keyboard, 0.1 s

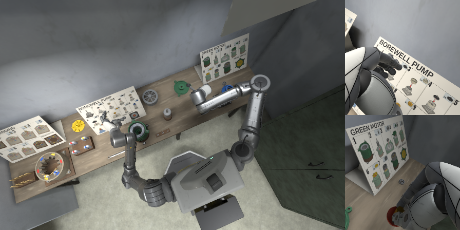R 179 1158 506, -17 96 23, 83 1 56, 1, tips 16 38 134, 18 61 135, 7 49 68, -11 47 60. L -392 1145 333, 15 64 75, 98 0 -20, 104, tips 8 15 130, 25 -117 132, 7 -117 133, -12 -118 128. Base. Camera 1436, -1 96 28, 100 1 0

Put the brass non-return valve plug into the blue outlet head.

R> d25 w4 e3 x1
